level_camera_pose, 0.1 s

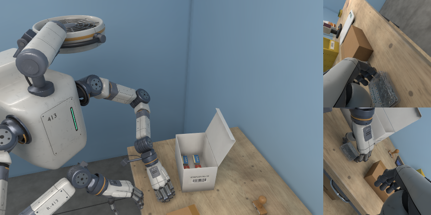R -122 752 498, 19 96 -21, 88 -8 46, 58, tips 15 10 125, 21 84 125, 4 84 125, -12 84 122, -28 86 109. L 0 874 650, 32 94 10, -27 -1 96, 64, tips 15 -7 124, 21 -86 125, 4 -86 125, -12 -84 122, -28 -85 110. Camera 891, 0 56 83, 100 0 0
R469688375519596479588492546058t500500500i500500500m500500500r500500500l500500500 L500718413532594510473499596064t500500500i500500500m500500500r500500500l500500500

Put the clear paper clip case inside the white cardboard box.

L500718413532594510473499596048t500485499i500506500m500503499r500502500l500502500
